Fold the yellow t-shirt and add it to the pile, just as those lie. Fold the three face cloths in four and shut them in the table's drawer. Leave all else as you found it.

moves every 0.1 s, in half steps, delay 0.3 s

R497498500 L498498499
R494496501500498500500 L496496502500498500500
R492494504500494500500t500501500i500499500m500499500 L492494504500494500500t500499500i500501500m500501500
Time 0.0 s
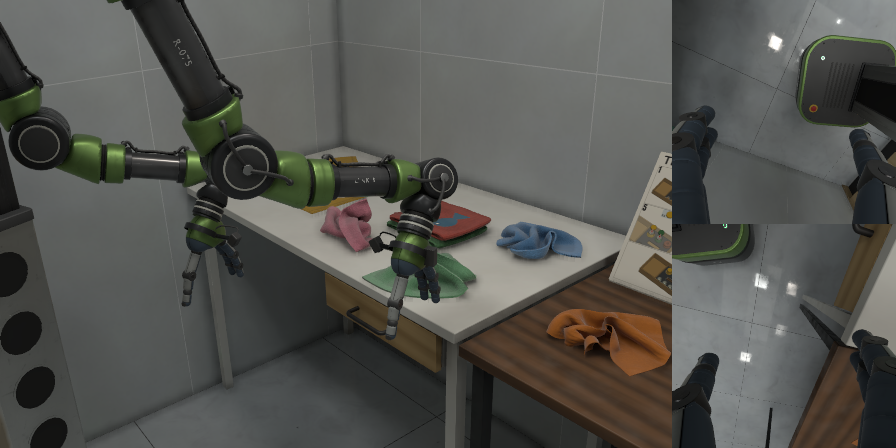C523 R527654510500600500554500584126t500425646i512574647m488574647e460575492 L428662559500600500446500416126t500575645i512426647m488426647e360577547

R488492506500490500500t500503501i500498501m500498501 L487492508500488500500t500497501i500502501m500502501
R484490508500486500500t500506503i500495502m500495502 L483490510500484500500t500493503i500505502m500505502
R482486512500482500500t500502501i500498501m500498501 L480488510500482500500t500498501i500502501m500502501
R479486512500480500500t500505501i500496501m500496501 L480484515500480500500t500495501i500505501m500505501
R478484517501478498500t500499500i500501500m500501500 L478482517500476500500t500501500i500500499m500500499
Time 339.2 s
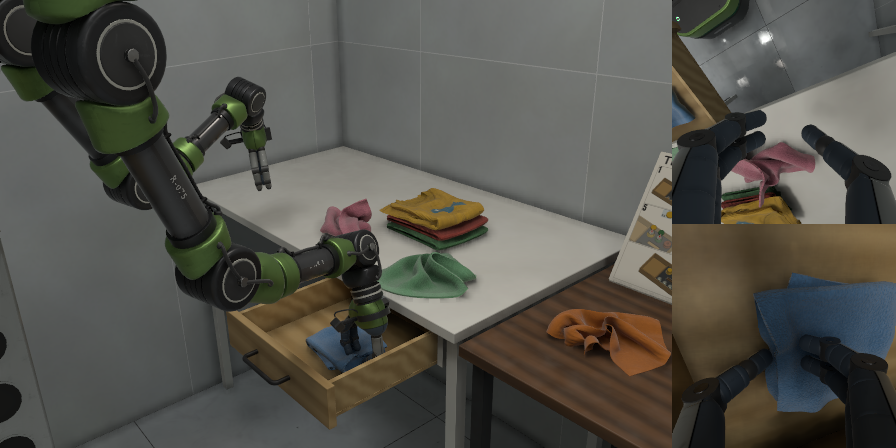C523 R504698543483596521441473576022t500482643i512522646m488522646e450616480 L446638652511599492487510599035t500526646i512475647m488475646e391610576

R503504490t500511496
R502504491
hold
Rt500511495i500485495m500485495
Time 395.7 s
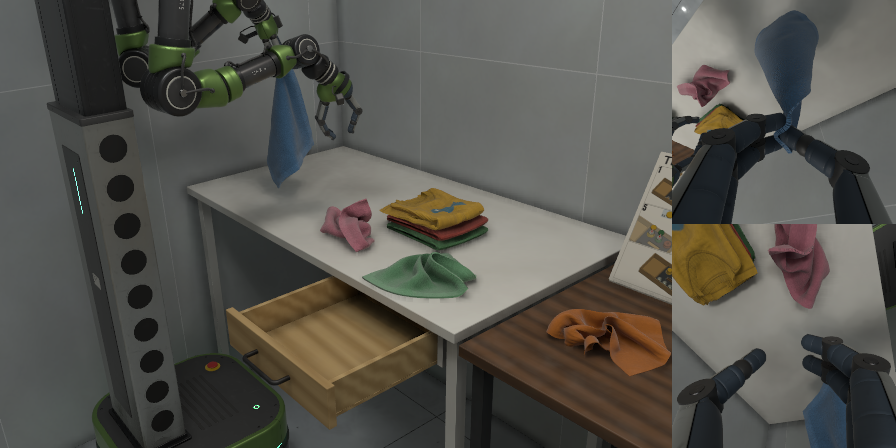C523 R496613673508598519404513474036t500473646i512526647m488526647e409568602 L458579725534594503506495600000t500505641i512494644m488494644e363571703

R482538529515492507500t500494500i500507500m500506500
R483540528515492507500t500497500i500503500m500503500
R485538526514492508500t500494500i500507500m500506500
R486534524512492507500t500497500i500503500m500503500
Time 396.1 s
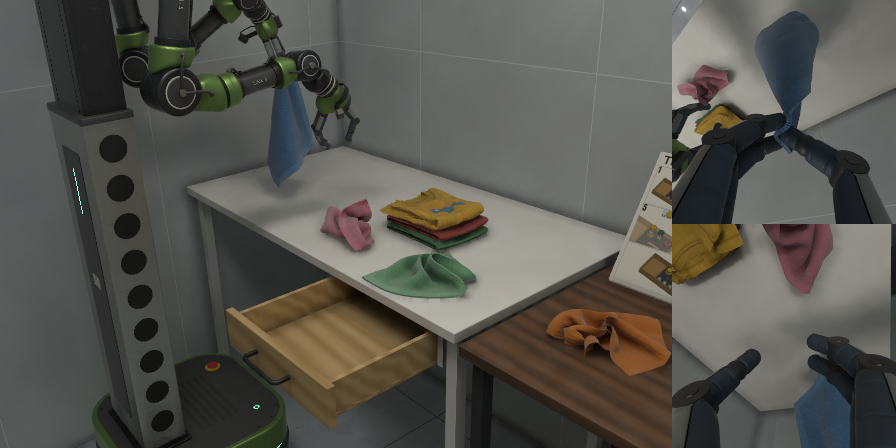C523 R493621679502596528406512469047t500467646i512531647m488531647e409568602 L458579725534594503506495600000t500505641i512494644m488494644e363571703

R487526520509494505500t500495500i500505500m500505500
R489518514508494503500
R494508508
hold
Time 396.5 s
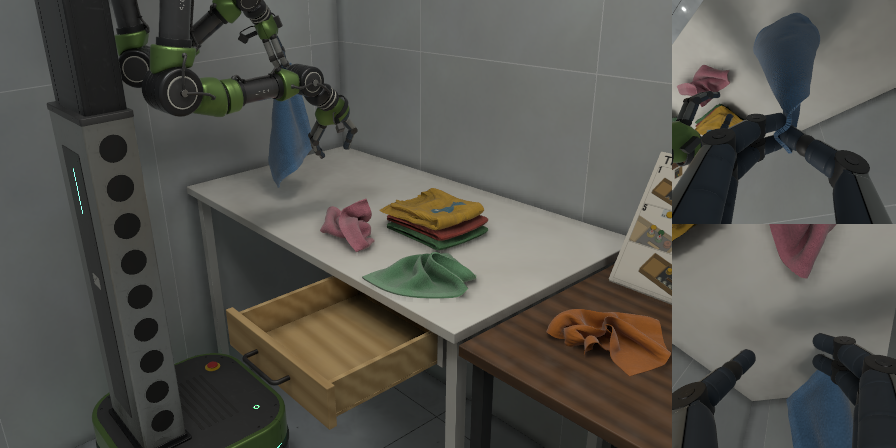C523 R491627683497593536407510466056t500463646i512536647m488536647e410569603 L458579725534594503506495600000t500505641i512494644m488494644e363571703

hold
R498500499
hold
hold
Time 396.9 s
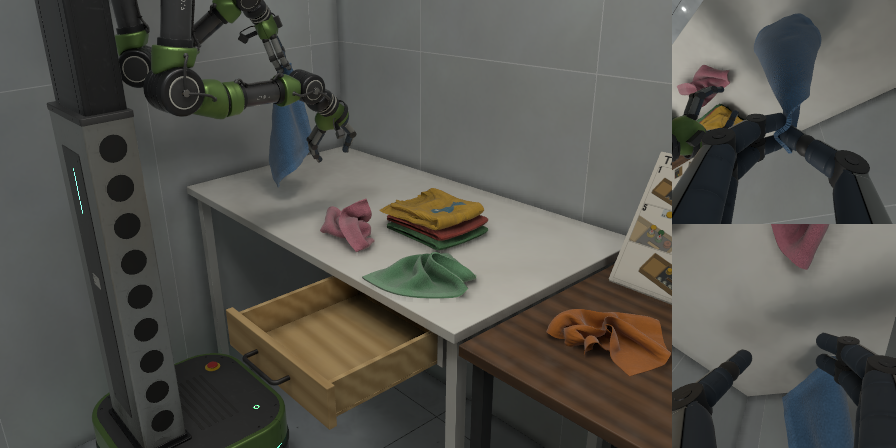C523 R489630686494592539407509463063t500459646i512540647m488539647e410569603 L458579725534594503506495600000t500505641i512494644m488494644e363571703

hold
hold
hold
hold
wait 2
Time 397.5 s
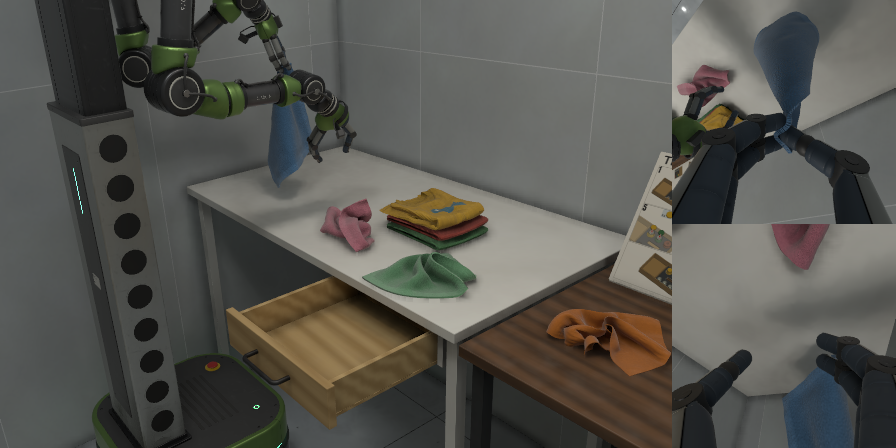C523 R489631686494592539407509463063t500459646i512540647m488539647e410569603 L458579725534594503506495600000t500505641i512494644m488494644e363571703

hold
R497498498t500501500i500499500m500499500 L498498499
R495494493498500499500t500503499i500498500m500498499 L507498501501504498500
R491490488495502496500t500507498i500494499m500494499 L516496502503508500500
R489484481491502495500t500501500i500499500m500499500 L525496504504512501500
R487480475487502495500t500508499i500493499m500494499 L531496506504514501500
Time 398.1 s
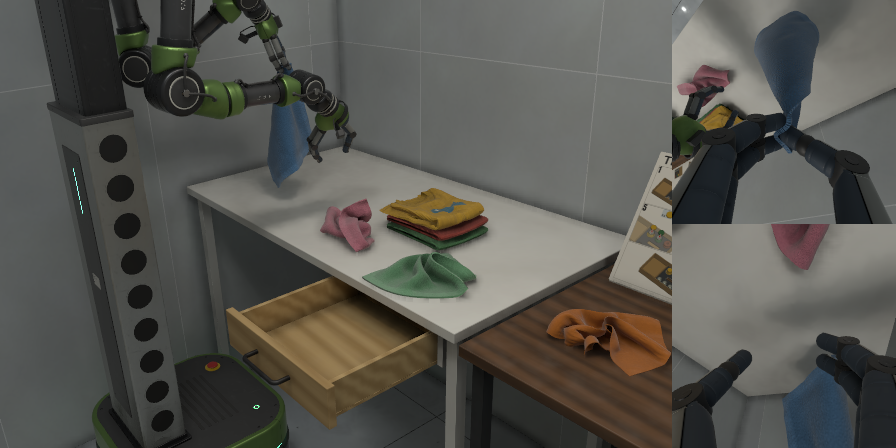C523 R489630686494592539407509463063t500459646i512539647m488539647e410569603 L458579725534594503506495600000t500505641i512494644m488494644e363571703

R485478470484502495500t500503501i500497501m500497501 L538496507504518501500
R483476469482502494500t500505500i500495500m500495500 L543496506504522501500
R483476469483502492500t500504501i500496501m500496501 L549494505506526502500
R483476469483502492500t500505500i500492500m500492500 L555494508507528501500
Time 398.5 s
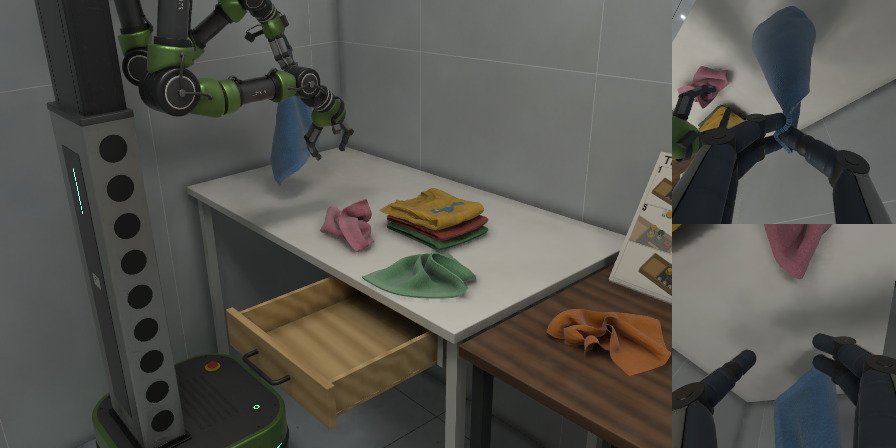C523 R488628683496594535407510464055t500464645i512536646m488536646e409568601 L463579726534594502513493599000t500505641i512494644m488494644e367571704

R483476469482502494500t500505500i500495500m500495500 L561494507509530502500
R485476470484502495500t500505500i500495500m500495500 L566496506509534502500t500486493
R487482475487500495500t500505500i500495500m500495500 L572496506509536502500
R489486481491500495500t500505500i500495500m500495500 L573496507510538500500i500513494
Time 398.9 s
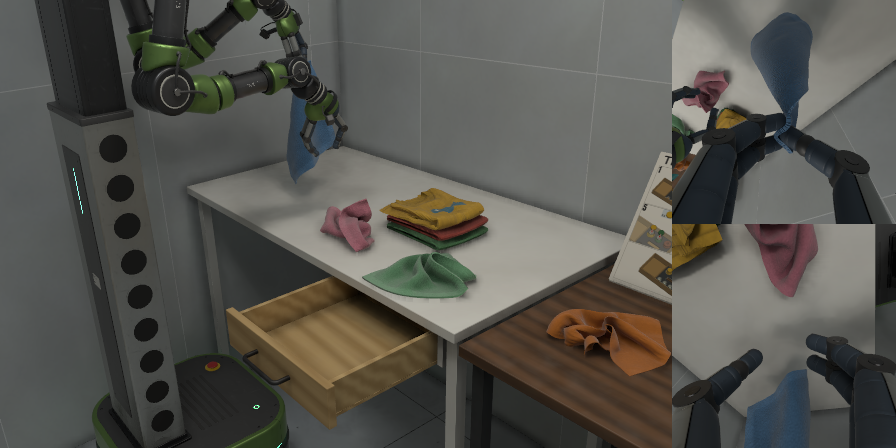C523 R485624676502597523407510464040t500471646i512528647m488528647e406567597 L473578727533594500530489595000t500505641i512494644m488494644e374570704

R493490489494500498500t500504499i500497499m500497499 L575496505510540500500t500486492
Rt500511497i500492498m500492498 L574496502512542501500
Rt500503499i500498499m500497499 L573496501510542503500
R497500500t500507498i500494499m500494499 L573498501510540500500
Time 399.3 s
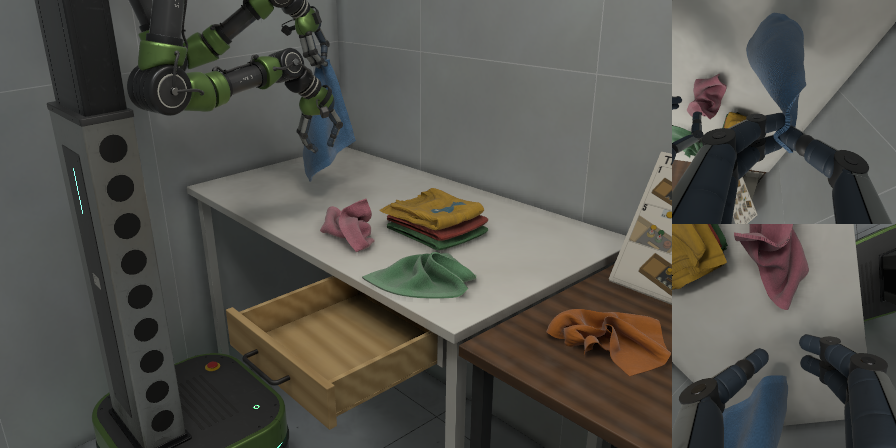C523 R484621672505599516407510463029t500477645i512523647m488523647e405566594 L487578729531595498551485585000t500504641i512494644m488494644e383568706

Rt500495502i500502501m500502501 L574508500512536501500
L571524497514530498500
L552550495514520498500
L524574496515510497500
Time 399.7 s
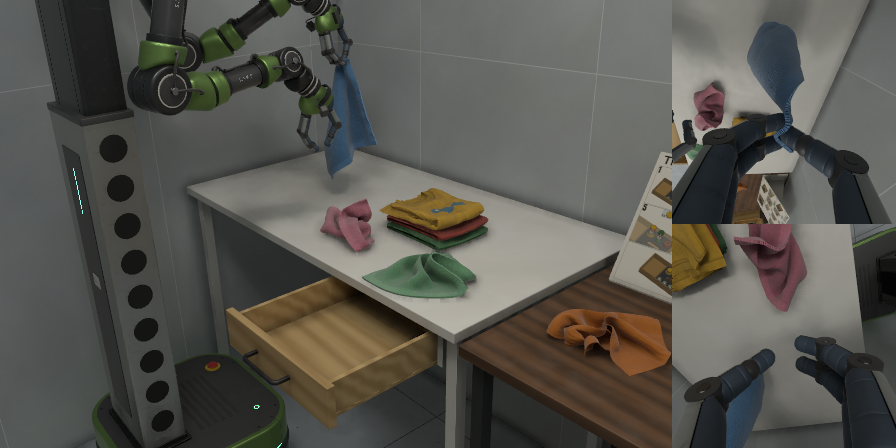C523 R483620672505599515407510463017t500484643i512518645m488518645e405566594 L501578729528596497571481568000t500504641i512494644m488494644e393564708

L478584498512500497500
L438584505511496496500
L408578507510492497500
L397574508510492497500
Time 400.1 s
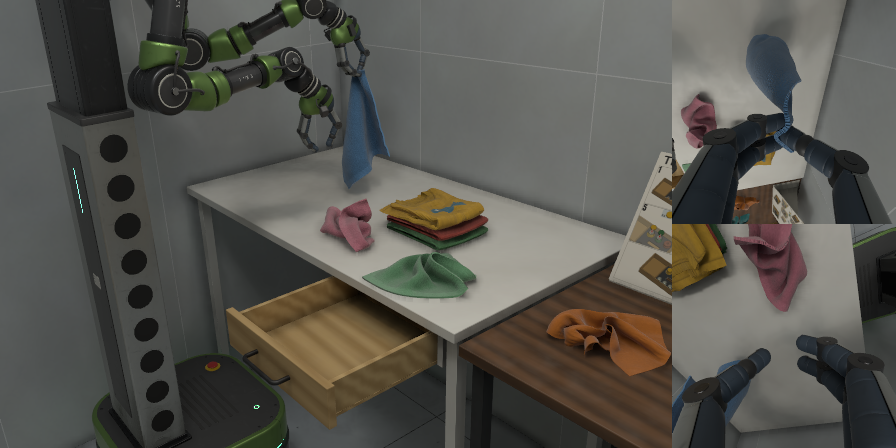C523 R483621672505599515407510463025t500478646i512520646m488520646e405566594 L509588729528596502579475557000t500504641i512495644m488494644e398562708

L399568509508492499500
L403566510504492501500
L406564510503490502500
L404564509503490502500
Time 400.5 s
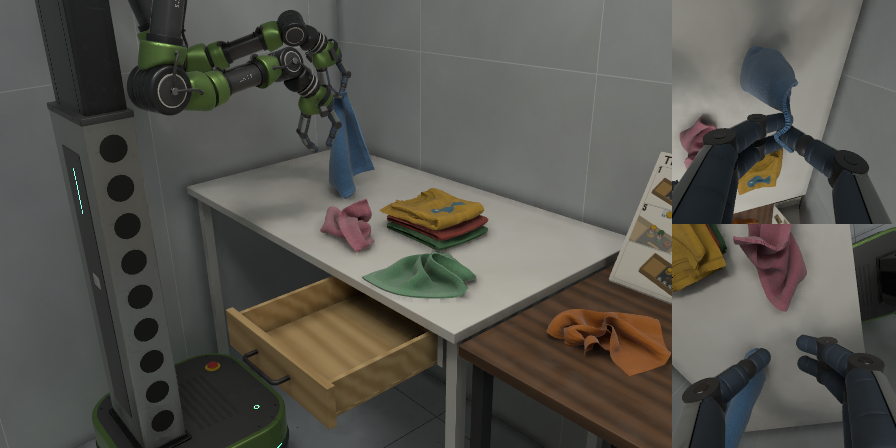C523 R483620672505599515407510463025t500478646i512520646m488520646e405566594 L494602730530595509576471559000t500504641i512495644m488494644e382568706

L404560509503490502500
L401558509503492502500
R492498501 L400556508503492502500
R488498503501498498500 L399554509503492502500
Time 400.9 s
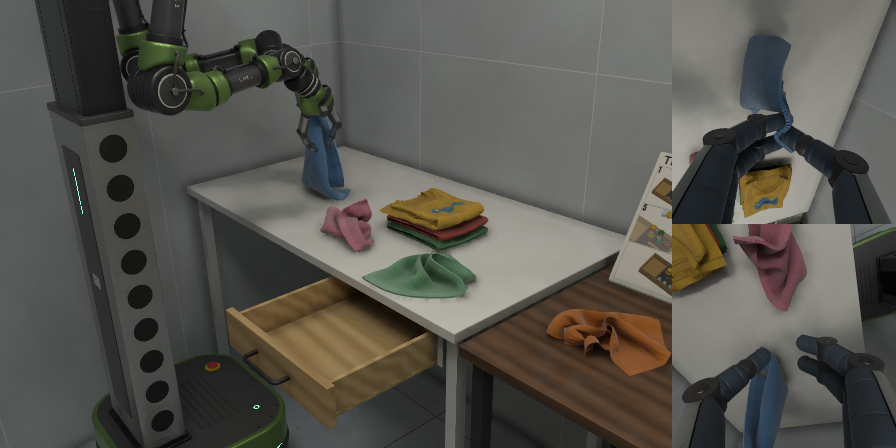C523 R483621672505599515407510463025t500478646i512520646m488520646e405566594 L477614732528595513572470562000t500504641i512494644m488494644e365571704

R481498508500496497500 L399552509505490504500
R475498509500496497500 L400550508506490502500
R471500511500496497500 L403546507506490502500
R470500512501496498500 L408542507506492499500
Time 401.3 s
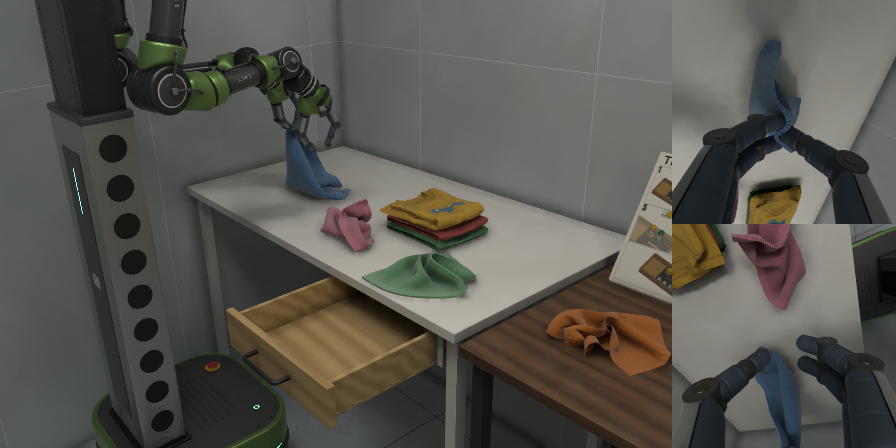C523 R482620672505599515408510463025t500478646i512520646m488520646e406566593 L459624734526595516569470565000t500504641i512494644m488494644e349571702

R469500514502494497500 L415536507504492501500
R469498514501494496500 L421534507504492501500
R470500512500494497500 L431530507504494501500
R470500512500494497500 L437526506504494501500
